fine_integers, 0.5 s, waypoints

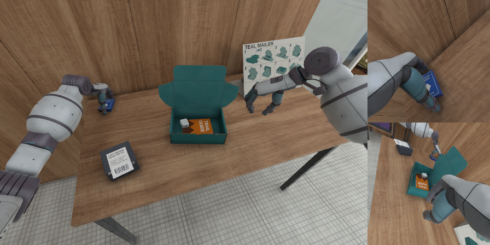R 707 -287 975, 1 0 -100, 32 95 1, 31, tips 21 32 153, 29 83 154, 6 84 155. L 894 469 821, 5 1 -100, -100 -7 -5, 113, tips 21 8 153, 30 -125 154, 6 -124 154. Base. Head 2 48. Camera 190 3 1450, 67 3 -74, 4 -100 0
70695,-28706,97457,5050,30923,68,3143,2082,3176,15284,2942,8335,15417,628,8383,15470,89371,46907,82140,-22697,21064,-441,11256,2094,841,15314,3006,-12477,15443,565,-12432,15429,0,0,0,409,8314

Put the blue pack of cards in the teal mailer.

70654,-28709,97445,5051,30925,69,3138,2097,3158,15288,2938,8339,15414,629,8379,15474,89388,46911,82117,-22689,21053,-455,7413,2130,-935,15313,2997,-10674,15456,571,-10665,15426,2,-4,-5,459,8277
